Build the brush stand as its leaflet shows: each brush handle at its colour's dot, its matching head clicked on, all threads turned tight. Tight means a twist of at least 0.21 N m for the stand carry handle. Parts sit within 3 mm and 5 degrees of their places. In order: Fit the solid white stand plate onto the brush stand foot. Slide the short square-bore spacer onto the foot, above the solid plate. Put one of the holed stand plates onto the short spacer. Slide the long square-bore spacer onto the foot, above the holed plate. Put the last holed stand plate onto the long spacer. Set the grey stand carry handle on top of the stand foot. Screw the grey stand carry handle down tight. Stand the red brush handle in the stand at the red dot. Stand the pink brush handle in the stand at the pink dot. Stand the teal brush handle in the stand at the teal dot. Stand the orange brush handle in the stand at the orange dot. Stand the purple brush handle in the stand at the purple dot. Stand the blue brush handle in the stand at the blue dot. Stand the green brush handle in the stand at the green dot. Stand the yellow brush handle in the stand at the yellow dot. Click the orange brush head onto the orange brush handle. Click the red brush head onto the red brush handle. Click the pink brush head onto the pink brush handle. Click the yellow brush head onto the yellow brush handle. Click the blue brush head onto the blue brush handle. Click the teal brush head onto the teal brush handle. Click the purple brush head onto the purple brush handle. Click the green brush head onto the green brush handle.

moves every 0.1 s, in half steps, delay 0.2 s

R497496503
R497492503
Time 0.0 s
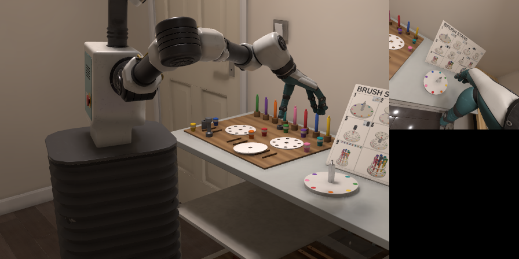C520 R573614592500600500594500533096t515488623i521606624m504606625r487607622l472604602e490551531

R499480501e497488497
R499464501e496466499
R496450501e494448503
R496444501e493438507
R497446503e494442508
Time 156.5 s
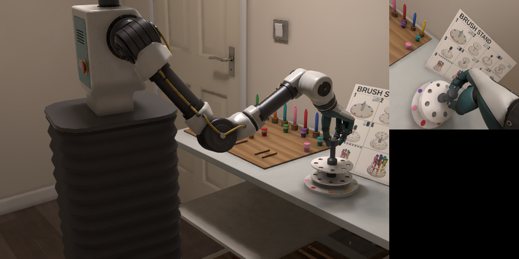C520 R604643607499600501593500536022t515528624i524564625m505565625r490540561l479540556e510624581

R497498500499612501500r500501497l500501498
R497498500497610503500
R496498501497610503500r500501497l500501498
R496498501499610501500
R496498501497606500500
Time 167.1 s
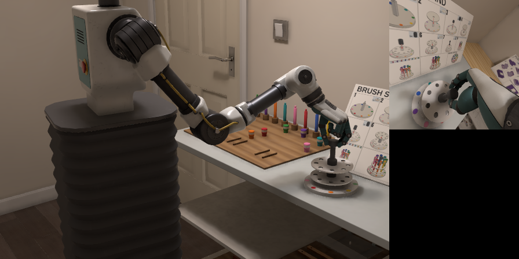C520 R604643607500600500590500457021t510528624i524564625m507566625r490541558l479540552e508623599

hold
Rr499502499l500501500
hold
R497498503500502500500t510528490i497486495m499486494
R497500503500506500500t510534486i496482494m499483492
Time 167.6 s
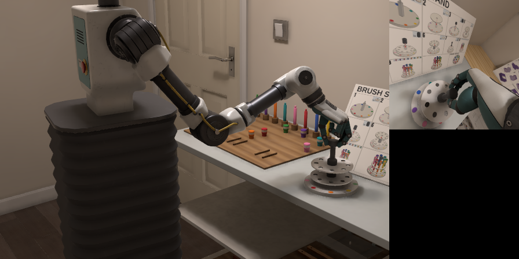C520 R604643607500600501595500469021t513528624i525564625m506565625r490543556l478542551e508624596

R497504503500508500500t511535485i496482493m499482492
R496506501500508500500
R496508501500510500500t512535485
R496508501500518500500
R496508501500524503500
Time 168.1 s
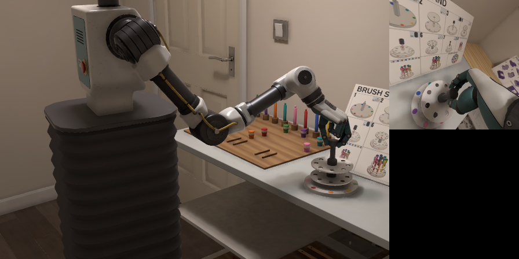C520 R604643607501600501593499463021t512529624i524564625m506564625r490543556l478542551e508624597

R496508501500528503500
R496508501500526503500
R496508501499520501500t514535485
R496508501499514501500
R496508501501512501500
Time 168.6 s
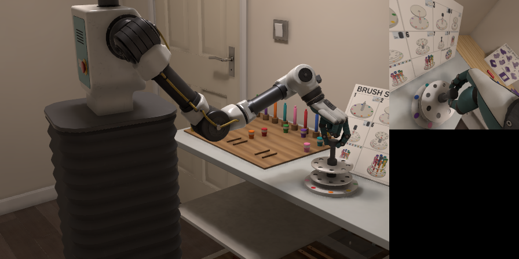C520 R604643607501600501584500445020t511529624i524564625m506565625r490543556l478542551e509622601

R496508501501510501500
R496508501499510501500t516535484i497482493
R496508501499512501500
R496508501500512503500
R496508501501510501500
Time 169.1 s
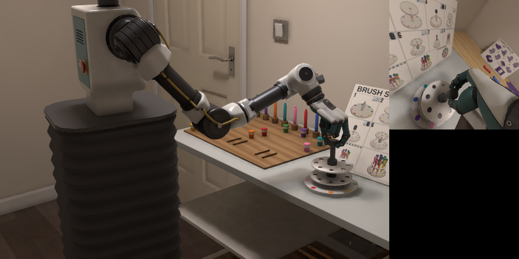C520 R604643607501600501579499438020t511529624i525564625m506565625r490543556l478542551e510620603

R496508501500510500500
R496508501499512501500t517536484i496482493
R496508501500512503500
R499498501500496500500
hold
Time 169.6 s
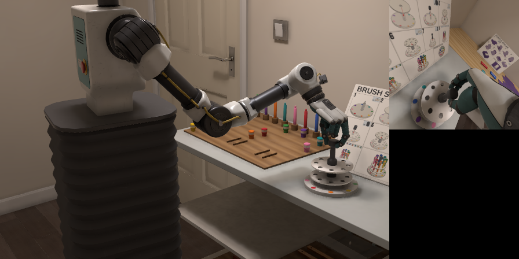C520 R604643607501600501573500432020t511529624i525564625m506565625r490543556l478542551e511619604

Rt518536484i496481493
hold
hold
R499502501500506500500
R497504503501508499500
R497506503500508500500
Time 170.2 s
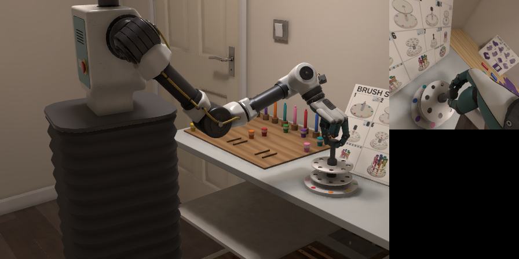C520 R604643607501600501576500435020t512529624i524564625m506564625r490543556l478542551e511620603

R499496501499498501500
hold
hold
hold
R499498501
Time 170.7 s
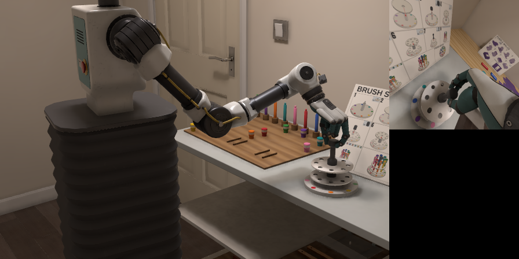C520 R604643607501600500576500435020t513529624i524564625m506564625r490543556l478542551e511620603

R499500501501504499500
R499502501501508499500
R497506503500510500500
R497508503500510500500
R499498501500498500500
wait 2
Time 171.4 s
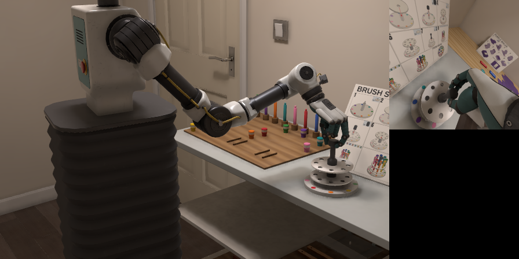C520 R604643607502600501573499432020t513529624i524564625m506564625r490543556l478542551e511620603

hold
hold
R499502501500506500500t517536483i496479492
R499504501500510500500
R497508503500512500500
R499498501500498500500
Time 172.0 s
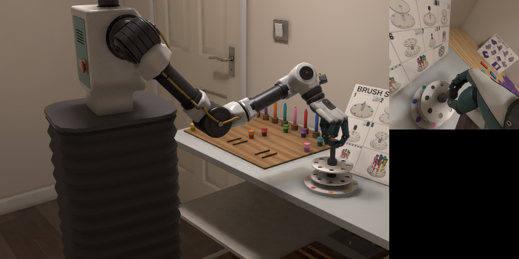C520 R604643607502600501573499432020t513528624i524564625m506564625r490543556l478542551e511620604

hold
R499498501500500500500
hold
hold
Rt514530488i497483494m499486494
Rt506512497i498493498m500494498
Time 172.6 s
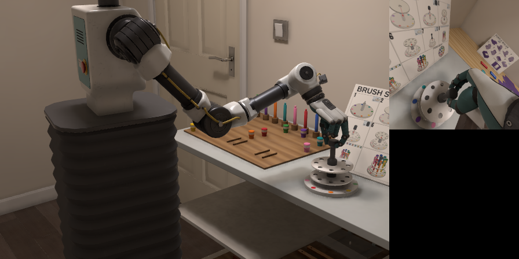C520 R604643607501600501574499433021t514528624i524564625m506564625r490543556l478542551e510620603

Rt500499500i500501500m500501500
R499498501t500497500i500503500m500503500
Rt501496500i500505500m500505500
Rt502494500i500508500m500507500r500499502l500500502
Rt502496500i500504500r500498506l501498505
Rt501498500m501502500r500498504l500499503
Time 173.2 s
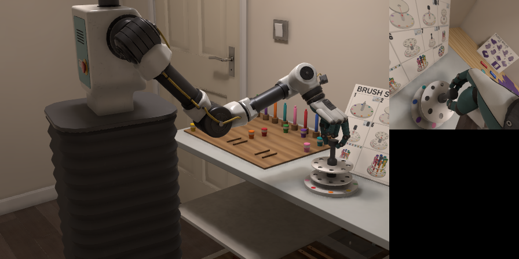C520 R604643607501600501574499433031t514523624i524570625m506569625r490543556l478542551e511620604

Rt500501500r500498506l501498505
Rr500499505l501499504
hold
hold
R497470500r500500501l500500501
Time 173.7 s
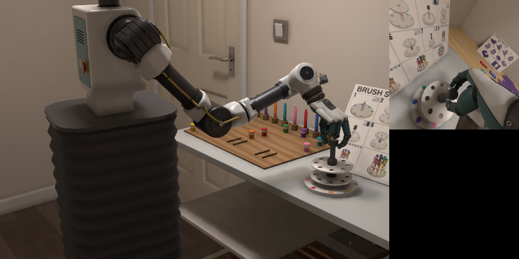C520 R604643607501600501574499432034t515522624i524572625m507571625r490540565l479539558e511620604

R501442499
R521430487497494497500
R540438475496490496500
R551464463496488496500
R551494463496486496500
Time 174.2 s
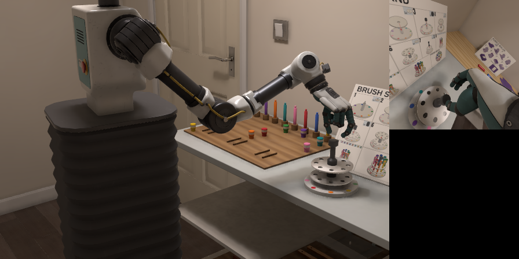C520 R608631604503600499576497435034t515522624i524571625m507571625r490540566l478539559e516615603

R531504477
hold
R497494503
R494496503499500499500
hold
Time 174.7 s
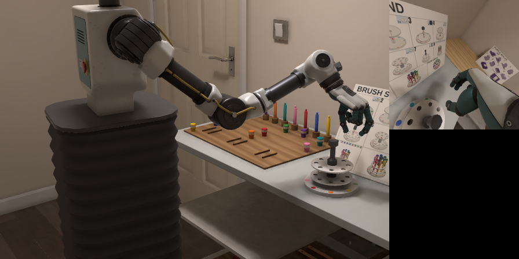C520 R616631599505600498580495440034t515522624i524571625m507571625r490540566l478539559e520613599

hold
hold
hold
B501502503
B503506513
B506513528
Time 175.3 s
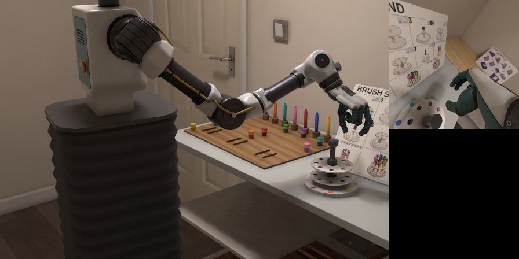C520 R616631599505600497580494440034t515522624i524571625m507571625r490540566l478539559e520613599

B509520542
B512526553
B514530561
R499496501 B515534569
B515535571
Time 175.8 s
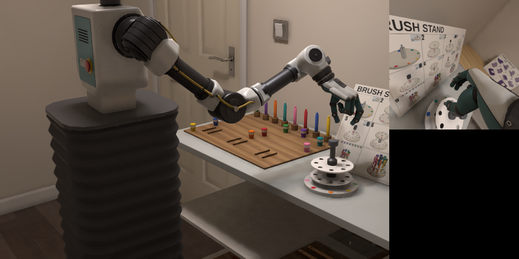C520 R617631636505600498588494452034t515522624i524571625m507571625r490540566l478539559e522613626

B515535571
B514533567
B512530562
B511525553
B509519541
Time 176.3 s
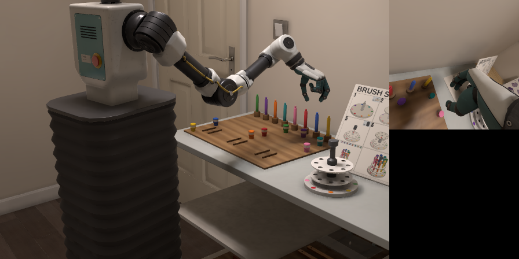C520 R604631702506600499597494477034t515522624i524571625m507571625r490540566l478539559e516613667

B506513528
B503507513
hold
hold
hold
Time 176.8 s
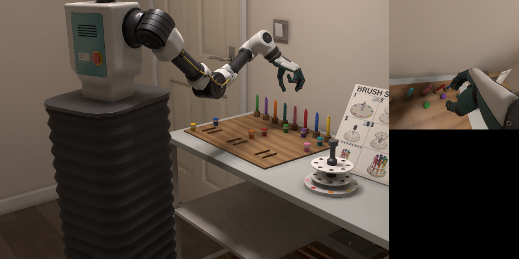C520 R593631729506600500599494488034t515522624i524571625m507571625r490540566l478539559e511613680

hold
hold
hold
hold
hold
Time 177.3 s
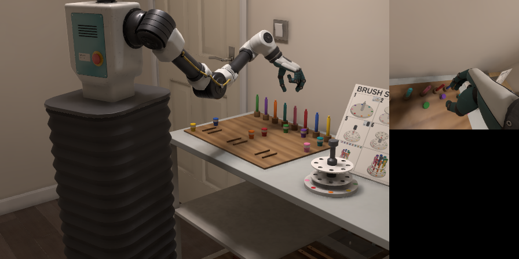C520 R594631729506600500599494488034t515522624i524571625m507571625r490540566l478539559e511613681

R518516499500496497500t500502500i500497500m500497500
R538538499499492496500t500505500i500495500m500495500
R557554497499488496500i500495500
R562558497500486494500i499498499m500498499
R545550497500490494500t501514496i499493498m499493497r500500498l501500499
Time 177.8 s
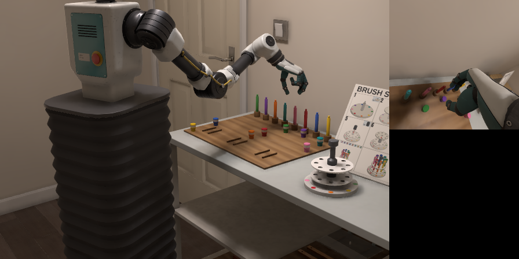C520 R600637729507600499599493492028t515525624i524568625m507568625r490540566l478539559e514612679

R524536499501494496500t500505499i499497499m500497499r501500500l501500500
R508516500t501511497i499494499m500494499r500500498l500500498
R500502500t499493502i501503501m500503502r500500501l500500501
R497496500
hold
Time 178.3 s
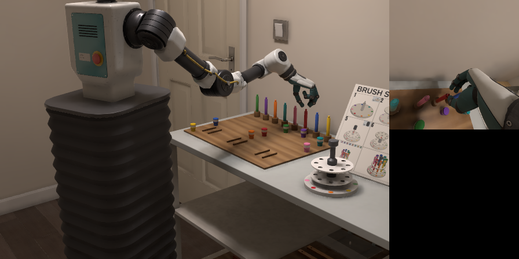C520 R609647728510599500599490499010t516536622i523561624m506561624r490540564l479539558e517610678

hold
Rm500501500
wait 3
R499512499
R499528499
R496532499499500499500
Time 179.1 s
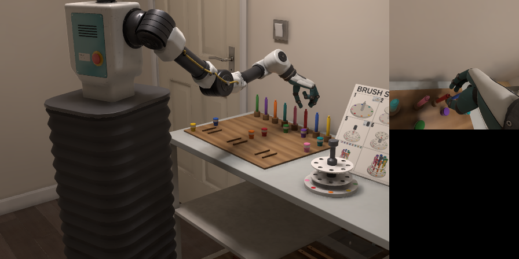C520 R609648728510599500599490499023t515528624i524565625m506566625r490540566l479539560e517610678

R496526499
R497512500
hold
hold
hold
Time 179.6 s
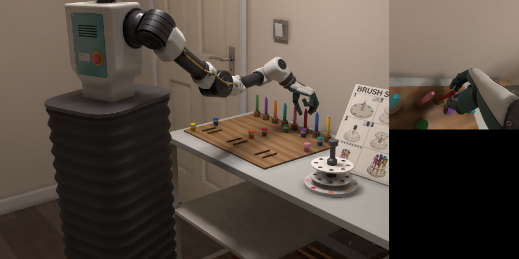C520 R609655728511599500599489499023t515528624i524565625m506566625r490540566l479539560e517611678

Rt500505500i500496500m500495500
hold
Rt500505500m500495500
Rt500504500i500496500m500495500
Rt500504500i500496500m500495500
Rt500504500i500496500m500495500
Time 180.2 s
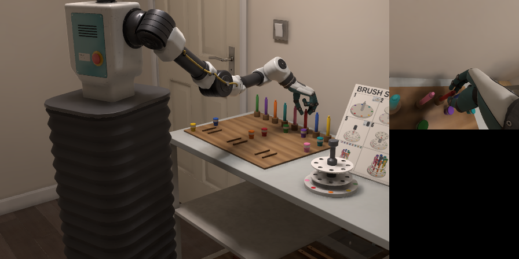C520 R609655728511599500599489499012t515533624i524561625m506560625r490540566l479539560e517611678

Rt500504500i500496500m500495500
R497492497t500499500i499496500m500499500
R497468497t500502499i499500500m500499499
R494440497t501507498i499499499m500497498l500500499
R475420491t501512497i499498499m500495498r500500497l500500497
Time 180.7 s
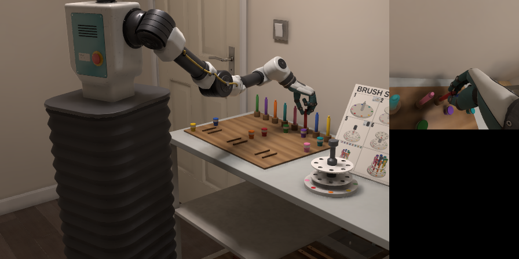C520 R609653728511599500599489499007t515534625i524557626m506556626r490540566l479539560e517611677

R452418480t501510497m500496498l501500497
R438434474497500500500i499496499m500495498r500500497
R439454476t501509497i499495498r500500497l501501498
R460476486t501510497i499494498m499494497l501501498
R483490494r500500497l500500498
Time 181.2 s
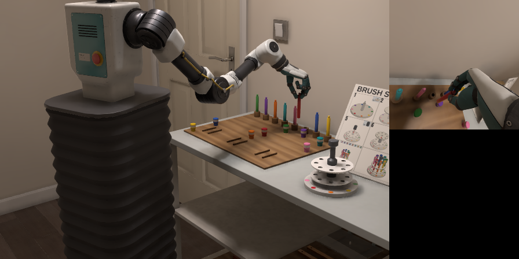C520 R598635723512599499599488499005t515537624i523558625m507556625r490540562l479539556e512617673

Rt500511496r500500497l500500498
Rl500500498
Rt500507498i500496499m500497499r500501497l500501498
Rl500501498
B498500497
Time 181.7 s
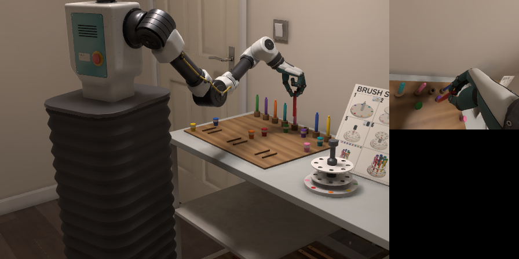C520 R596634723511599499599489499004t515537624i524558625m506555625r490540558l479540553e511618673

Rr499501499l500501499 B493499486
B486499472
B479499458
R496494493 B472499446
B468498437
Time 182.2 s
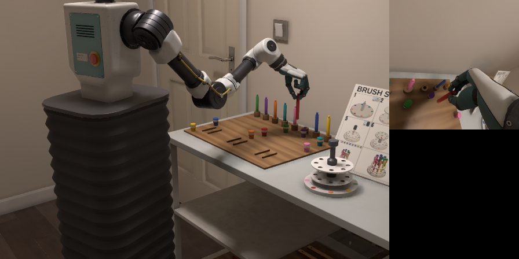C520 R598634705511599498599489491004t515537624i524557625m506555625r490542556l478542551e509618662

B465498432
B464499429
B465499430
B467499434
B470499441
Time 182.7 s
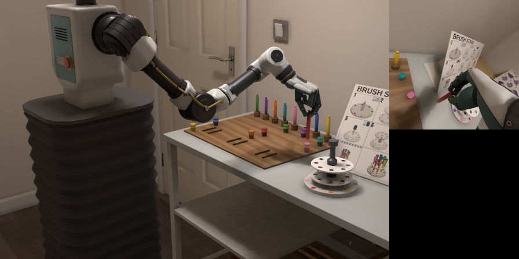C520 R593634644510599495593489466004t515537624i524557625m506555625r490542556l478542551e496618626

B475499450
B481498462
B488499476
B495500490
hold
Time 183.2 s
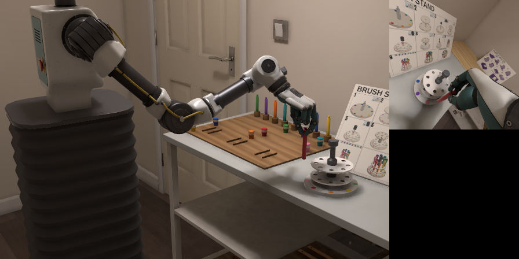C520 R581634607509599494586489451004t515537624i524557625m506555625r490542556l478542551e483618606

hold
hold
hold
hold
hold
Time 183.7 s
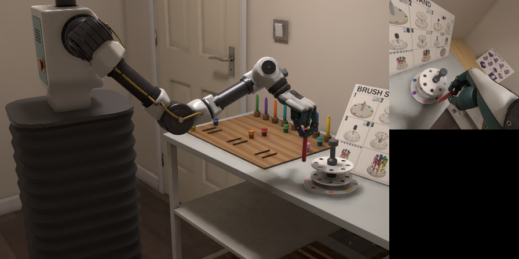C520 R581634607509599493586489451004t515537624i524557625m506555625r490542556l478542551e482618605

hold
hold
R514496494
R530496487500500497500
R541496482501502496500
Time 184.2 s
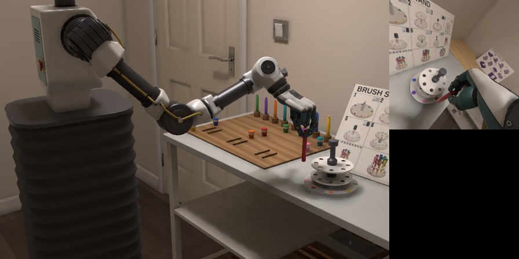C520 R582634606509599493586489451004t515537624i524557625m506555625r490542556l478542551e483617605

R544496482501502496500i498495498r500501500
R533502487501500496500
R517508494t501508498
R504506499t501507498
hold
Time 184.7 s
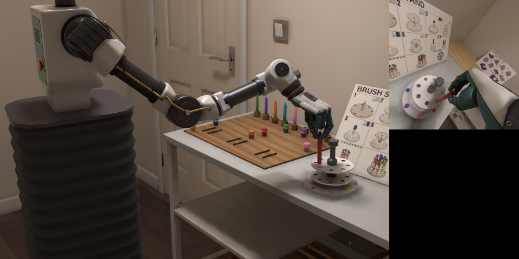C520 R592636602511599494586487450004t514537624i524557625m506555625r490542556l478542551e489612603

hold
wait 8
R499498501500500503500
R499500501499500504500
R499502501
R497506500
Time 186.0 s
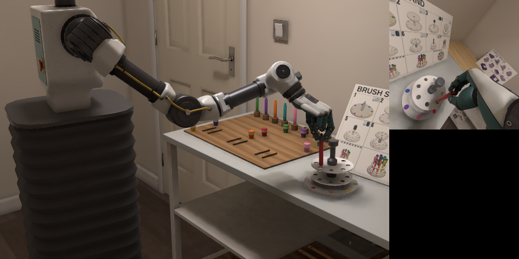C520 R592636602510599494586488450004t514537624i524557625m506555625r490542557l478542551e489611604

R497506500500502500500
R497506500
R497504500
R496502501
hold
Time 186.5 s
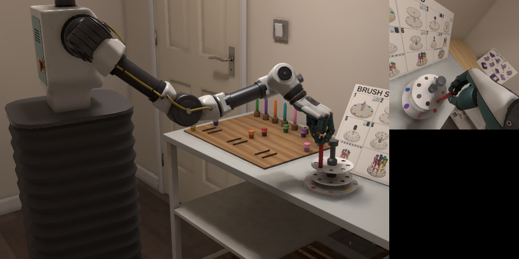C520 R593639602510599494585489449004t514537624i524557625m506555625r490542557l478542551e489611604

hold
R497496500
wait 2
R497512500
R497530500500498500500
R497538500
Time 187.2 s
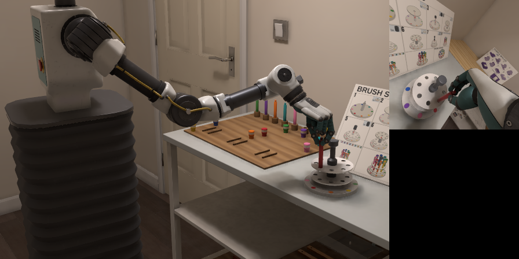C520 R593641602510599494585489449004t514537624i524557625m506555625r490542557l478542551e489612604

R497536500501500501500
R497534500
R497530500
R497516500
hold
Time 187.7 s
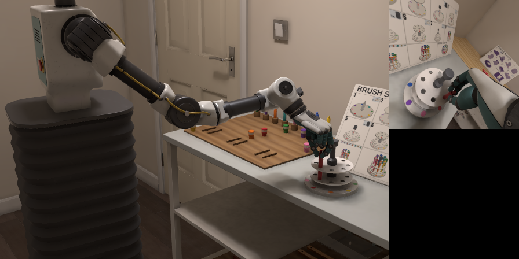C520 R593651602509599495586490450004t514536624i524557625m506555625r490542557l478542551e488613604

hold
Rt500505499i500497499m500499500
Rt500502500i500499500
Rt500499500i500501500m500501500
Rt500497500i499503500m500503500
Rt500495500i500505500m500505500
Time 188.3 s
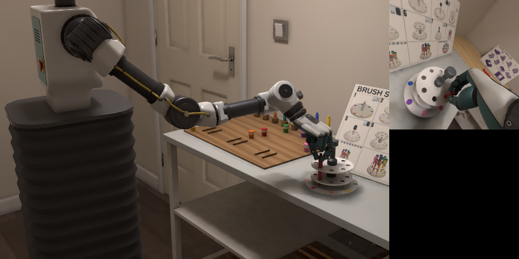C520 R593652602509599495586490450006t514536625i524558625m506556626r490542557l478542551e487613604

R496492501t501493500i500507500m500509500r500500502l500499501
R496474501t501496500i500504500m500506500r500498507l501498505
R497454500r500498506l500499504
R499428501r500499503l500499503
R497414503r500500502l500500502
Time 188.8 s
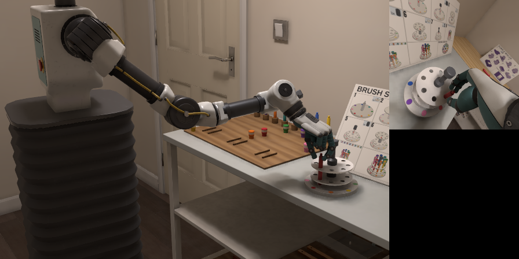C520 R592649602509599494586490450020t515529625i524564625m506564626r490541561l478540554e488613603

R500418508r500500502
R501436513l501500502
R500462511r500500502
Rr500500502l500500502
hold
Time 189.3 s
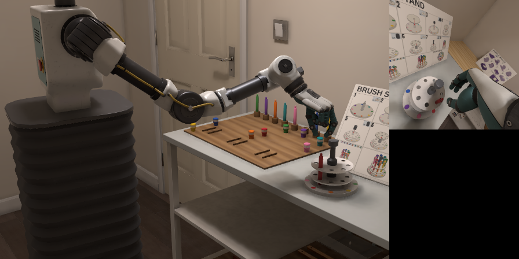C520 R593631603509599495586490450020t515529625i523564625m506564626r490540564l478540557e491608605

Rl500500501
hold
hold
B502501503
B507503514
B514507528
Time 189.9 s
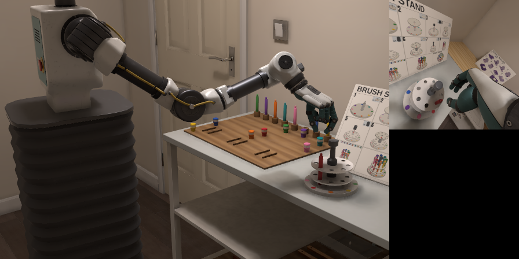C520 R593630604509599495586490450020t515529625i523564625m506564626r490540566l478540559e492608606

B522511542
B528515553
B532518562
B535520568
B536520571
